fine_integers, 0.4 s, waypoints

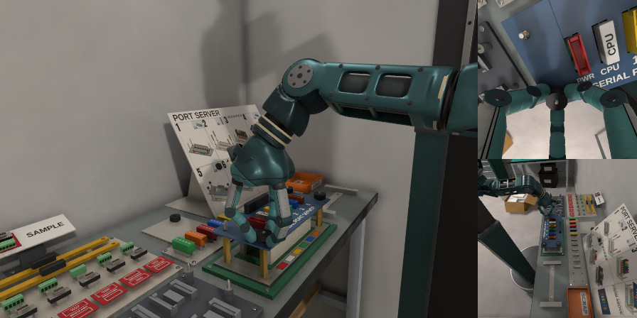R 211 -148 89, -1 1 -100, -93 36 1, 21, tips 0 -19 151, 16 9 151, -17 10 151. Base. Camera 415 270 320, -35 -91 -22, -93 37 -3
21132,-14816,8898,17801,-25859,-144,2143,0,-1925,15097,1606,927,15094,-1667,962,15069,0,0,0

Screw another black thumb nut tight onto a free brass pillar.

21149,-14775,8995,16117,-26914,-37,2657,0,-2011,15090,1706,1027,15094,-2067,1262,15169,-2,1,-3
